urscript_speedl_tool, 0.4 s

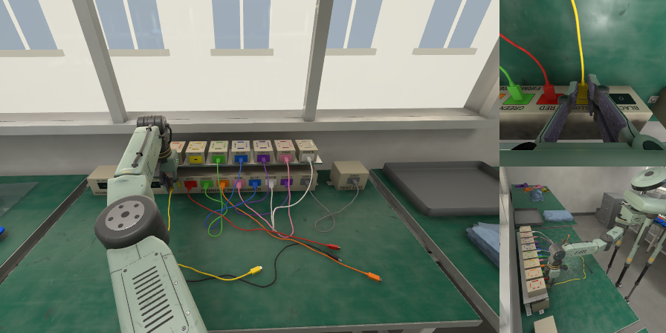R -280 504 660, -1 99 16, -100 -1 -3, 16. Base. Camera 567, 0 54 84, 100 0 0

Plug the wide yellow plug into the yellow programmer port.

speedl(in_tool([-0.013, 0.000, 0.002, 0.00, 0.00, 0.00]), a=5)
rq_move(255)
set_base([0.000, 0.000, 0.000])
